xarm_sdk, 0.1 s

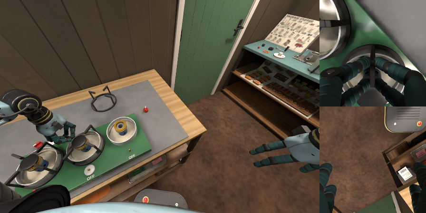R 274 -347 220, -1 0 -100, 0 100 0, 112, tips 19 -66 131, 19 66 131, -19 66 131, -19 -66 131. L 309 440 126, -2 -3 -100, 98 -20 -2, 1, tips 18 8 130, 19 -9 130, -19 -9 130, -19 8 131. Base. Camera 127 9 611, 63 7 -77, 11 -99 0
right.set_servo_cartesian([273.9, -347.5, 219.6, -180.0, -0.3, 180.0])
right.set_gripper_position(850)
right.move_thumb(18.6, -65.9, 131.1)
right.move_index(18.6, 65.7, 131.2)
right.move_middle(-18.6, 65.7, 131.2)
right.move_ring(-18.6, -65.7, 131.2)
left.set_servo_cartesian([309.4, 440.1, 125.9, -179.0, 2.0, 78.7])
left.set_gripper_position(6)
left.move_thumb(18.4, 8.1, 129.7)
left.move_index(18.6, -8.9, 130.2)
left.move_middle(-18.6, -8.9, 130.3)
left.move_ring(-18.6, 8.3, 130.7)
base.move(0.0, 0.0, 0.0)

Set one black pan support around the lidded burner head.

right.set_servo_cartesian([273.9, -347.6, 219.7, -180.0, -0.3, 180.0])
left.set_servo_cartesian([309.2, 440.3, 125.3, -178.9, 2.0, 78.7])
left.set_gripper_position(0)
left.move_thumb(18.4, 1.1, 126.7)
left.move_index(18.6, 3.1, 124.2)
left.move_middle(-18.6, 3.1, 124.3)
left.move_ring(-18.6, -3.7, 124.7)
base.move(0.0, -0.1, 0.0)
